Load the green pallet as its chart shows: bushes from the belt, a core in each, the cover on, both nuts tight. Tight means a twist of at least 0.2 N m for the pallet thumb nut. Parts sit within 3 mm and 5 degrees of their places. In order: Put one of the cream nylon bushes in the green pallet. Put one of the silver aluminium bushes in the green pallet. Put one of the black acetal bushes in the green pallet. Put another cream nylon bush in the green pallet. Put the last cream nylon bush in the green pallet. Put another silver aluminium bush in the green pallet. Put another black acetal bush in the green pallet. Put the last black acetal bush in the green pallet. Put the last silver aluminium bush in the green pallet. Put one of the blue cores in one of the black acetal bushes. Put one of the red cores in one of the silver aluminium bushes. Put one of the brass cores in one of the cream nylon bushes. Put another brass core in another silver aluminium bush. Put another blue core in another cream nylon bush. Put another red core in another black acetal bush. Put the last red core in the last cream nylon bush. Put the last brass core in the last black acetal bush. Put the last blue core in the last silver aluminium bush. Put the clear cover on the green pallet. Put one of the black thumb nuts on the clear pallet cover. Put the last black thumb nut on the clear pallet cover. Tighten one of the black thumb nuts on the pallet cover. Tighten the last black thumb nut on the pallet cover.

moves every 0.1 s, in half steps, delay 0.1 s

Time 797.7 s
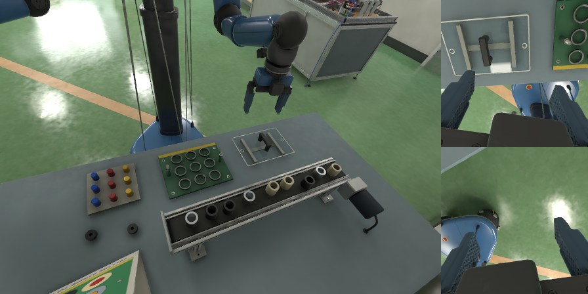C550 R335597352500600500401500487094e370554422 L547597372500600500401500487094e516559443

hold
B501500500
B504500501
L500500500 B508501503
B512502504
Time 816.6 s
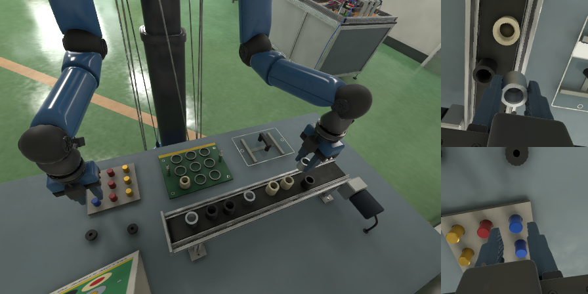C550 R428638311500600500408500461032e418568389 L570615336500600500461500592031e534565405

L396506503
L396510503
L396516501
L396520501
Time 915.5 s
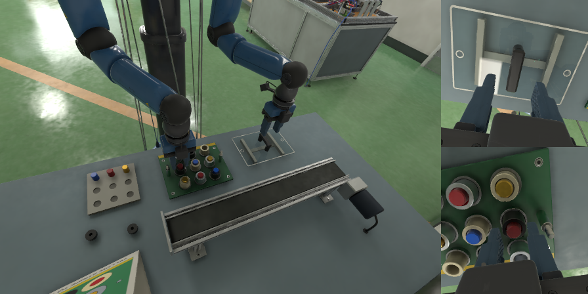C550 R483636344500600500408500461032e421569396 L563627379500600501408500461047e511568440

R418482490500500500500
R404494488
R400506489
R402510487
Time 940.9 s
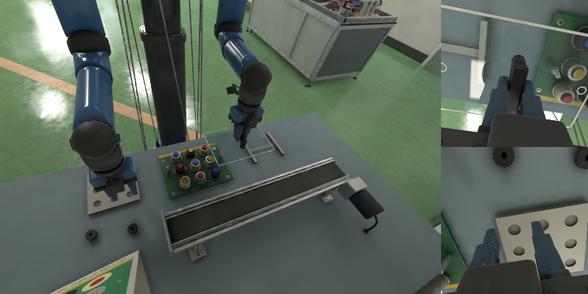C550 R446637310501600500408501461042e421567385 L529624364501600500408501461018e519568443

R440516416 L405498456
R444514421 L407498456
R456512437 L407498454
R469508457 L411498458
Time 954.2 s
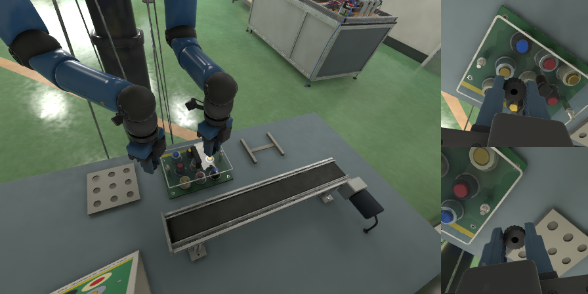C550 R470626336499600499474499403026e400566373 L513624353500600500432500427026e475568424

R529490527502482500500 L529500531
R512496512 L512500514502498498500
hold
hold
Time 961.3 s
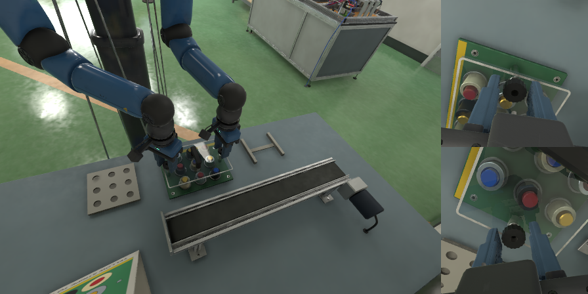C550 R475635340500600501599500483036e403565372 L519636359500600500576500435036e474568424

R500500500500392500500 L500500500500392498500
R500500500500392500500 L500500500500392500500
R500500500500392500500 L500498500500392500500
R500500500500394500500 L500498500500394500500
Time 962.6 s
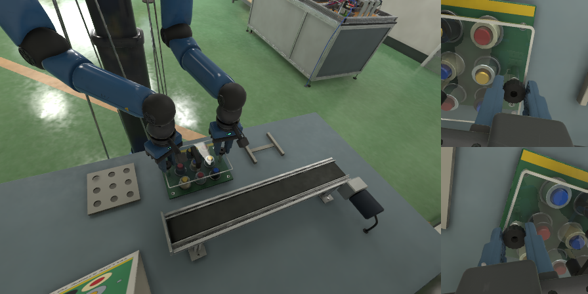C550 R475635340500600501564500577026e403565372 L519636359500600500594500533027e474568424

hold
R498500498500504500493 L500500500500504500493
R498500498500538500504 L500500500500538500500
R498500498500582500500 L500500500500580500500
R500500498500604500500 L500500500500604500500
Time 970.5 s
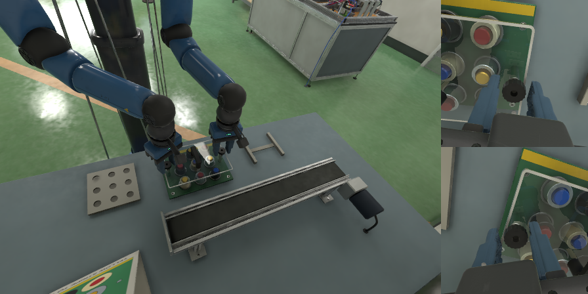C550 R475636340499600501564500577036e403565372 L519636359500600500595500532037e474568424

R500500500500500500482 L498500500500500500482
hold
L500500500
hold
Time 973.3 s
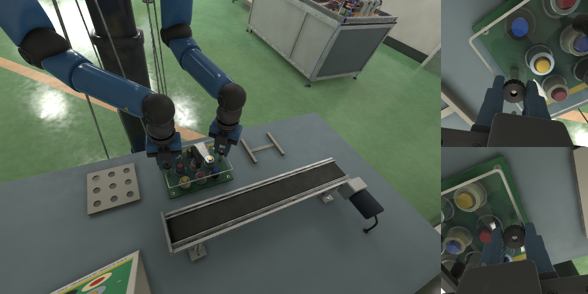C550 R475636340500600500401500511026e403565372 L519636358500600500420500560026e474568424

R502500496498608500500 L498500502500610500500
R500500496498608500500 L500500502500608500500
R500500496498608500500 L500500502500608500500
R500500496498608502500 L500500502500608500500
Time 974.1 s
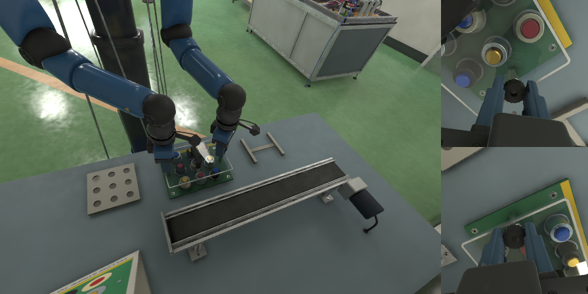C550 R475636340500600500507500600026e403565372 L519636359500600500558500582026e474568424

R498500498500528500500 L500500500500528500500
hold
hold
R500500498500500500514 L500500500500500500515
R500500498500500500510 L500500500500500500510
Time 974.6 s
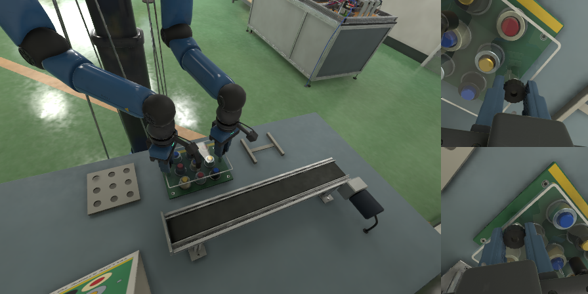C550 R475636340500600500520500598026e403565372 L519636359500600500568500574026e474568424

hold
hold
hold
hold
hold
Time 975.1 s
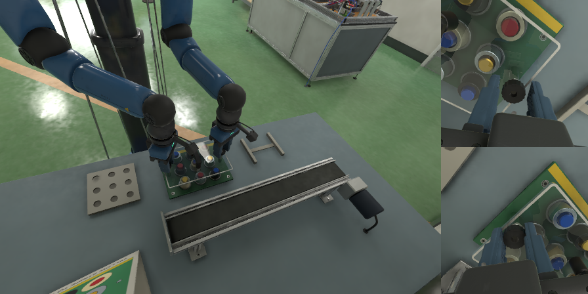C550 R475636340500600500520500598026e403565372 L519636359500600500568500574036e474568424

hold
R498498500500482500500 L500498500500482500500
R498498502500440500500 L500498500500440500500
R500500502500404500500 L500500500500406500500
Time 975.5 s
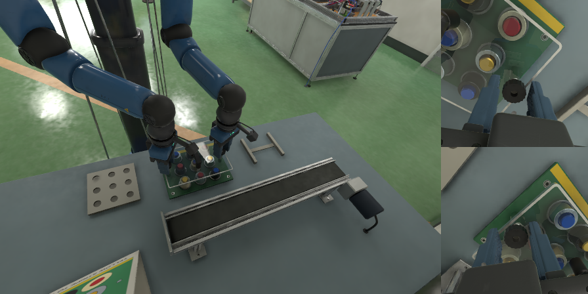C550 R475636340500600500499500600036e403565372 L519636359500600500551500586036e474568424

R500500500500392500500 L500500500500394500500
R500500500500392500500 L500500500500392500500
R500500500500392500500 L500500500500392500500
R500500500500392500500 L498500500500394500500
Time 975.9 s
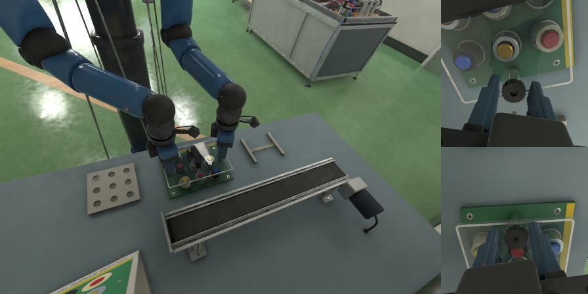C550 R475636340500600500434500575036e403565372 L519636359500600500482500598036e474568424

R500500500500392500500 L498500500500392500500
R500500500500392500500 L500498502500392500500
R500500500500392500500 L500498502500392500500
R500500500500392500500 L500500500500392500500
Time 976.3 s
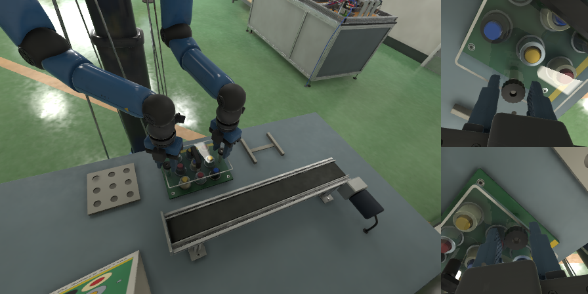C550 R475636340500600500400500492036e403565372 L519636359500600500411500545036e474568424

R500498500500392500500 L500500500500392500500
R500498500500392500500 L500500500500392500500
R498500500500392500500 L500500500500392502500
R498500502500392500500 L500500500500392502500
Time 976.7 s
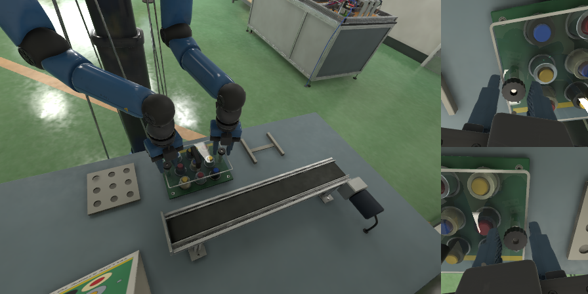C550 R475636340501600500439500421036e403565372 L519636359500600500406500465036e474568424

R500500502500392500500 L500500500500392500500
R500500500500392500500 L500500500500392500500
R500500500500392500500 L500498500500392500500
R500500500500392500500 L500498500500392500500
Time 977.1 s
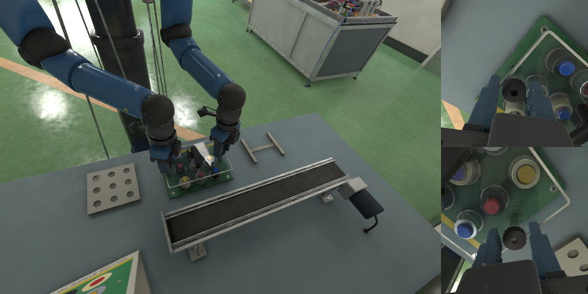C550 R475636340501600500506500400036e403565372 L519636359500600500453500412036e474568424

R500500500500392500500 L500500500500392500500
R500498500500392500500 L498500500500392500500
R500498500500392500500 L500500500500392500500
R500500500500392500500 L500500500500392500500
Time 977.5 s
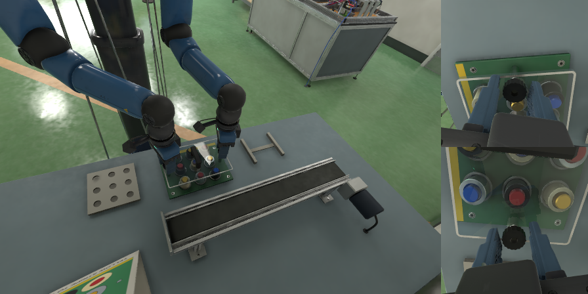C550 R475636340500600501577501437036e403565372 L519636359500600500533500406036e474568424

R500500500500392500500 L500500500500392500500
R500498500500392498500 L500498500500392500500
R500498500500390498500 L500498500500390500500
R500500500500392500500 L500500500500392500500
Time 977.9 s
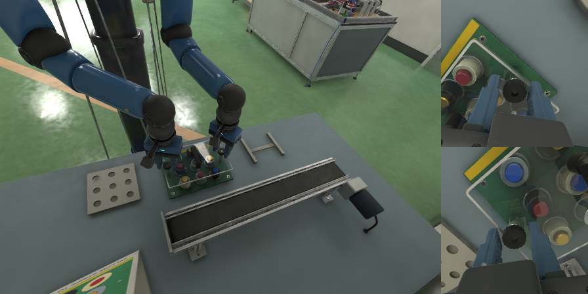C550 R475636340500600501597500525036e403565372 L519636359500600500596500470036e474568424

R500500500500392500500 L500500500500392500500
R500500500500408500500 L500500500500408500500
R500500500500452500500 L500498500500452498500
hold
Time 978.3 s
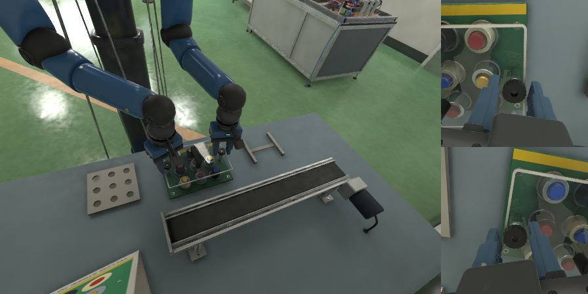C550 R475636340499600501565500576036e404565372 L519636359500600500595500530036e474568424

L500500500500498500500
hold
hold
R500500500500500500484 L500500500500502500484
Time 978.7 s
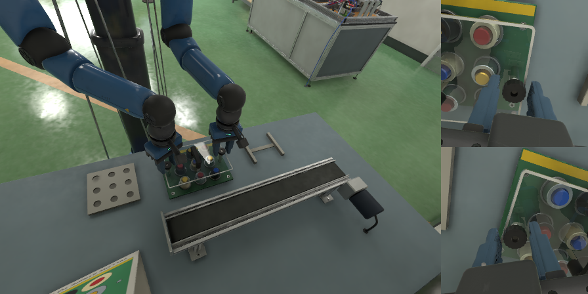C550 R475636340499600501564500577036e404565372 L519636359500600500595500533036e474568424

hold
hold
hold
hold
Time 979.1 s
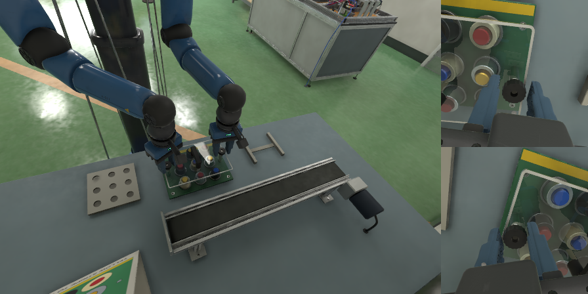C550 R475636340499600501564500577027e404565372 L519636359500600500595500532032e474568424

hold
R500498500500516500493 L498498500500516500500
R500498500500558500500 L498498500500558500493
R500498500500594500500 L498498500500594500500
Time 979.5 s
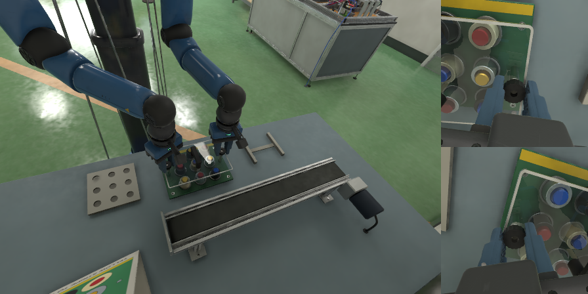C550 R475636340499600501572500569026e403565372 L519636359500600500598500521027e474568424

R500498500500606500504 L498498500500608500500
R500498500498608500500 L498498500500610500500
R500498500498610500500 L498498500500610500500
R502498500500608500500 L498498500500608500500
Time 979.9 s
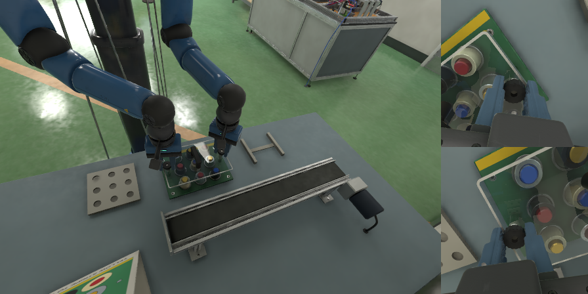C550 R475636340500600501599500485026e403565372 L519636359500600500577500436027e474568424

R502498500500608500500 L498498500500608500500
R502498500500608500500 L498498500500608500500
R502498500500608500500 L498498500500610502500
R504498500500608500500 L498498500500610502500
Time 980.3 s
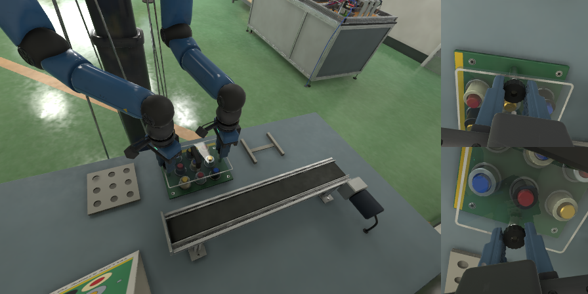C550 R475636340500600501557500418026e403565372 L519636359500600500505500400027e474568424

R504498500500608500500 L498498500500610500500
R504498500500608500500 L498498502500608500500
R504498498500608500500 L498498502500608500500
R504498498500608500500 L498498502502610500500
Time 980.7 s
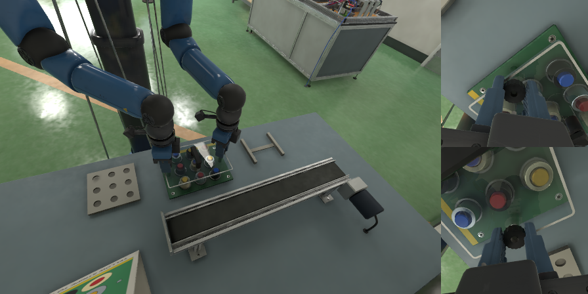C550 R475636340500600500488500401026e403565372 L519636359500600499438500422027e474568424

R504498498498608498500 L498498502502610500500
R504498498498610498500 L498498502502610500500
R504498496498610500500 L498498502502608500500
R502498496498608500500 L498498502502608500500
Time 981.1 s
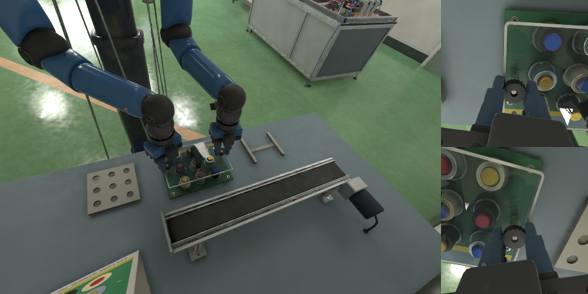C550 R475636340500600500413500450026e403565372 L519636359500600499400500503027e474568424

R502498496498608500500 L498498502502610500500
R502498496498608500500 L498498502502610500500
R502498496498608500500 L498498502500608500500
R502498496498610500500 L498498502500608500500
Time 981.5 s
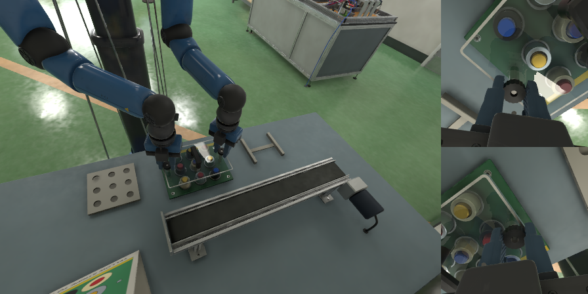C550 R475636340500600500402500520026e403565372 L519636359500600500427500569027e474568424

R500498496498610500500 L500498502500610500500
R500498496498608500500 L500498502500610500500
R500498496498608500500 L500498502500608500500
R500498496498608500500 L500498502500608500500
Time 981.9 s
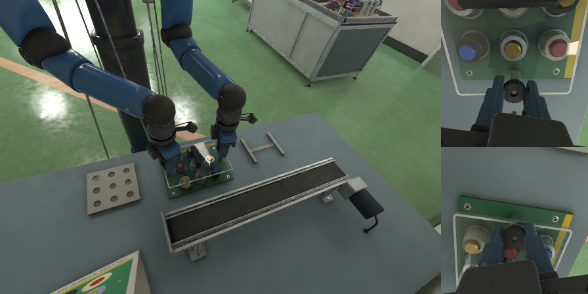C550 R475636340500600500458500591026e403565372 L519637359500600500512500599027e474568424

R500498498498608502500 L500498502500608500500
R498498498500592502500 L500498500500592498500
R498498498500550500500 L500498500500550500500
L500498500500514500500
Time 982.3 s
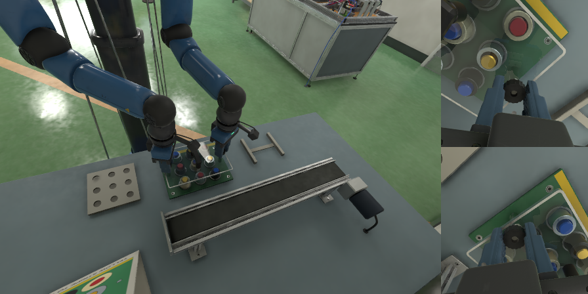C550 R475636340499600500517500599026e403565372 L519637359500600500567500574027e474568424

hold
hold
L500498500500500500504
R500498498500498500515 L500498500500500500514
R500498498498498500510 L500498500500500500510
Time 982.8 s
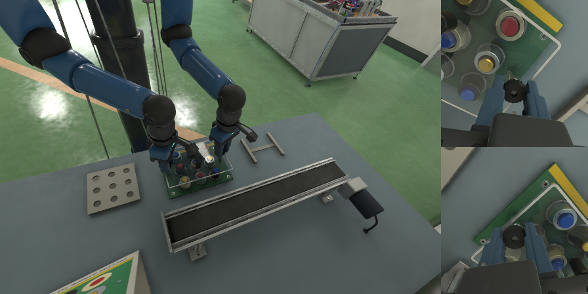C550 R475636340500600501520500598026e403565372 L519637359500600500568500573027e474568424

hold
R498498498500500500500 L498500500
hold
hold
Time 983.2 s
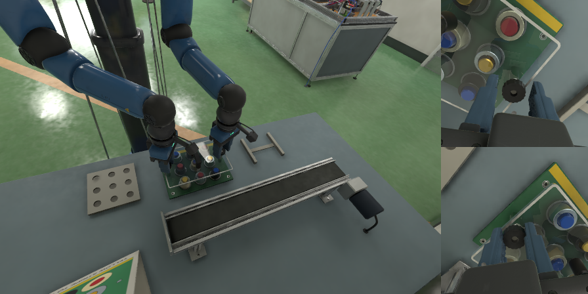C550 R475636340500600500520500598027e403565372 L519636359500600500568500573037e474568424

hold
hold
R500500502500496500500 L500500500500496500500
R500500502500462500500 L500500500500462500500
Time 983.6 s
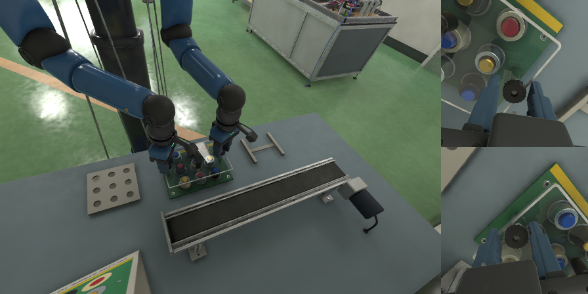C550 R475636340500600500519500598036e403565372 L519636359500600500568500573037e474568424

R500500502500420500500 L500500500500420500500
R500500500500398500500 L500500500500398500500
R500500500500392500500 L500498500500392500500
R500500500500392500500 L500498500500392500500
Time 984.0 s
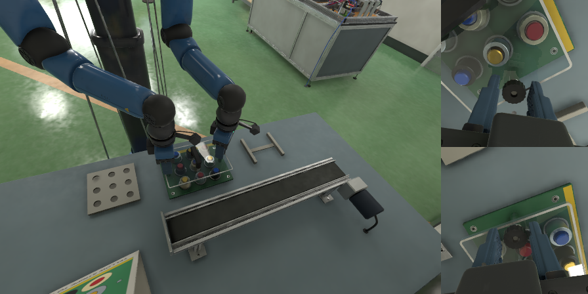C550 R475636340500600500451500587036e403565372 L519636359500600500504500600037e474568424

R500500500500392500500 L500500502500392500500
R500500500500392500500 L500500502500390500500
R500498500500392500500 L500500500500392500500
R500498500500390500500 L500498500500392500500
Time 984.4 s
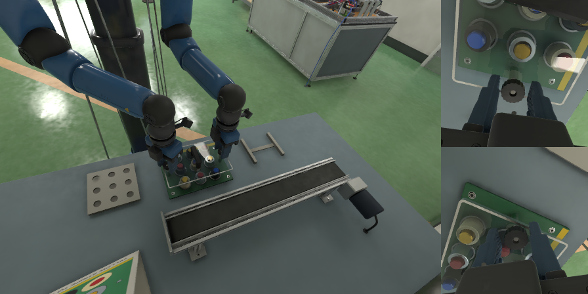C550 R475636340500600500405500533036e403565372 L519636359500600500437500577037e474568424

R500500500500392500500 L500498500500392500500
R500500500500392500500 L500500500500392500500
R498500500500392500500 L500500500500392500500
R500500500500392500500 L500500500500392500500
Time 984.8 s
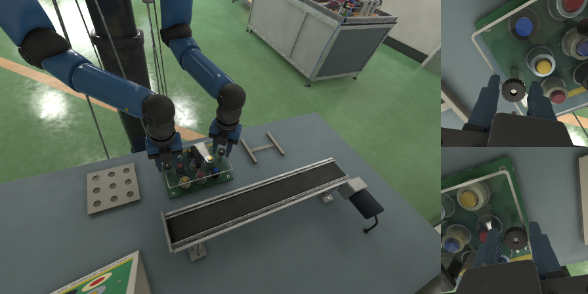C550 R475636340501600500417500444036e403565372 L519636359500600500400500496037e474568424

R500500500500392500500 L498500500500392502500
R500500500500392500500 L498500500500392502500
R500500500500392500500 L500498500500390500500
R500498500500392500500 L500498500500390500500
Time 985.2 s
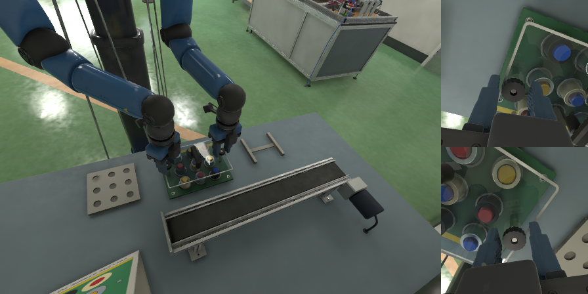C550 R475636340501600500475500403036e403565372 L519637359500600500428500431037e474568424

R500498500500392500500 L500500500500392500500
R500500502500392500500 L500500500500392500500
R500500502500392500500 L500500500500392500500
R500498500500392500500 L500500500500392500500
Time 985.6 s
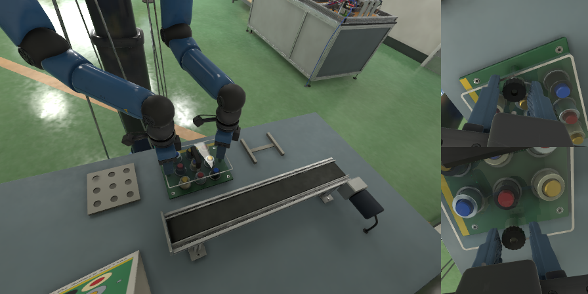C550 R475636340500600501563500422036e403565372 L519636359500600500513500401037e474568424

R500498500500392500500 L500500500500392500500
R500500500500392500500 L500498500500392500500
R500500500500392498500 L500498500500392500500
R500500500500392498500 L500500500500392500500
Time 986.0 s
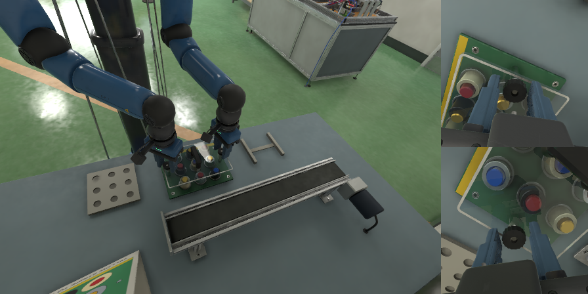C550 R475636340500600501600500493036e403565372 L519636359500600500582500442037e474568424

R498500500500392500500 L500500500500392500500
R500498500498392500500 L500500500500392500500
R500498500500394500500 L500498500500394500500
R500500500500428500500 L500498500500430498500
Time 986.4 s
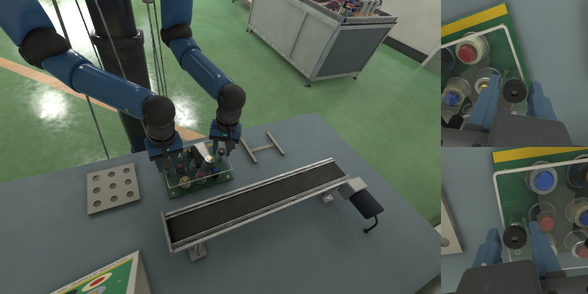C550 R475636340500600500579500561036e403565372 L519637359500600500599500510037e474568424

R500500500500472500500 L500500500500472498500
hold
hold
R500500500500500500483 L500500502500502500483
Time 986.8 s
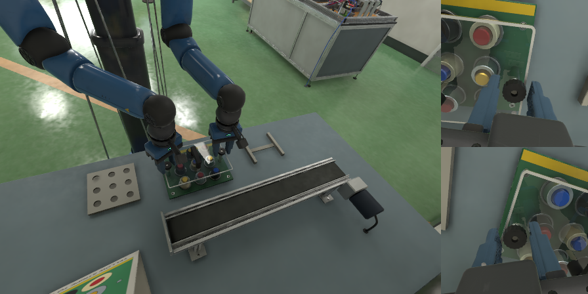C550 R475636340499600500564500577036e403565372 L519636359501600500595499532037e474568424

hold
L500498500
hold
hold
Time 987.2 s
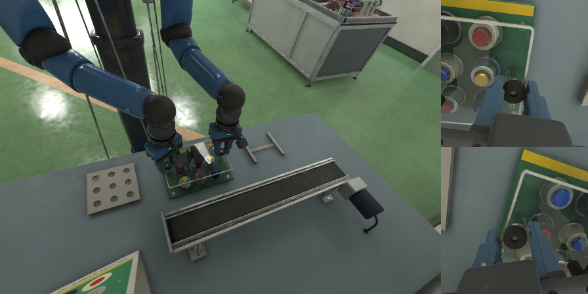C550 R475636340499600500564500577027e404565372 L519637359501600500595499532027e474568424

hold
R500498500500504500500 L500498500500502500491
R500498500500538500491 L500498500500536500500
R500498500500580498500 L500498500500580500500
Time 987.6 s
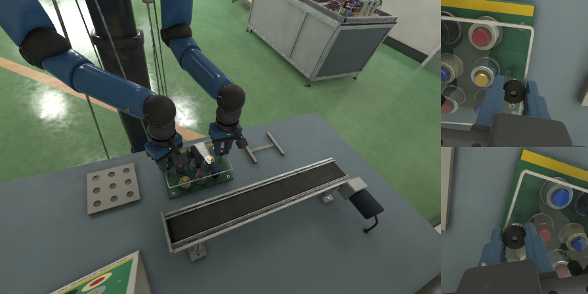C550 R475636340499600500573500569026e404565372 L519637359501600500598499521027e474568424

R500498500500602498500 L498498500500602500500
R500498500500606500500 L498498498500606500500
R500498500500606500500 L498498500500608502500
R502498500500608500500 L498498500500608502500
